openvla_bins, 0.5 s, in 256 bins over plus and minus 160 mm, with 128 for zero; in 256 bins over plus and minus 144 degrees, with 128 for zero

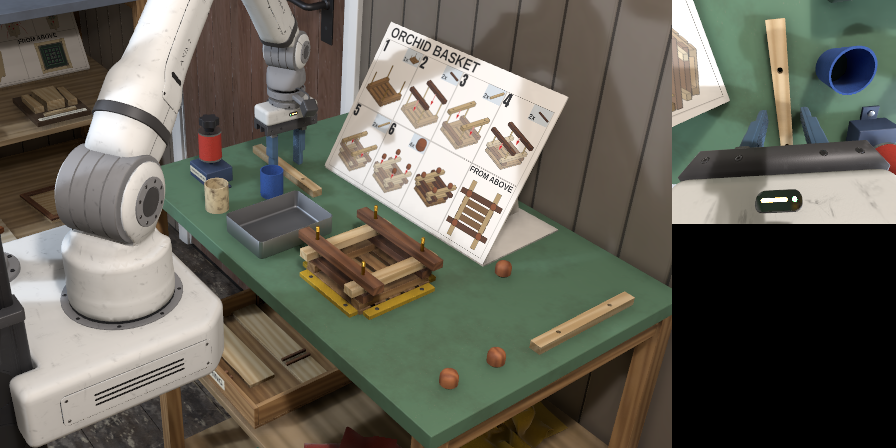R -96 -121 1716, -3 85 52, -81 28 -51, 45. Base. Camera 828, 3 -85 -53

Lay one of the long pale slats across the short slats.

128 134 132 128 128 128 0 128 128 128
